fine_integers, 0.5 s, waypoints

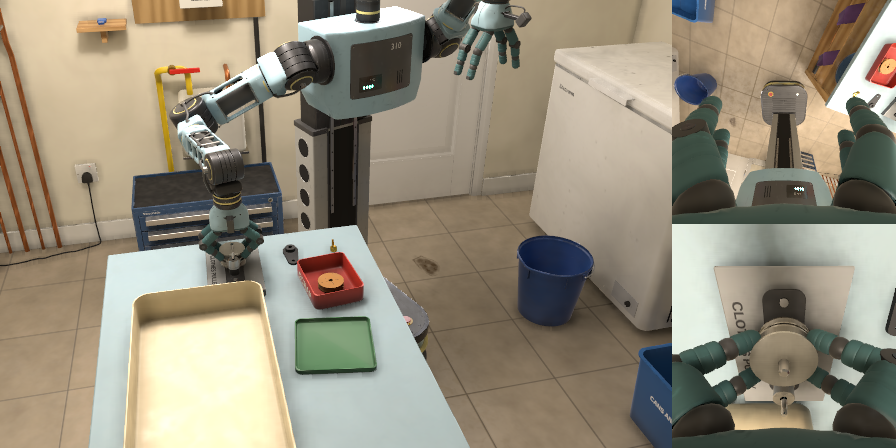R 296 -540 39, 0 0 -100, 37 93 0, 35, tips 19 -26 112, 19 26 113, -19 25 113, -19 -26 112. L 475 2 421, 0 0 -100, 0 -100 0, 112, tips 19 66 131, 19 -66 131, -19 -66 131, -19 66 131. Base. Camera 1440 -1035 859, -71 48 -52, 56 83 0
29599,-54002,3950,-5999,-30831,21,3541,1859,-2570,11199,1857,2591,11253,-1857,2525,11255,-1857,-2608,11222,47454,208,42095,-31394,-9,28,11170,1855,6610,13104,1857,-6607,13105,-1857,-6607,13105,-1857,6614,13101,0,0,0

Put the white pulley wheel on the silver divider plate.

29652,-53944,6298,-6133,-30808,28,4866,1857,-3287,11782,1857,3305,11847,-1857,3327,11880,-1857,-3264,11801,47485,218,42077,-31400,-12,13,11170,1855,6610,13104,1857,-6607,13105,-1857,-6607,13104,-1857,6614,13101,-3,12,0
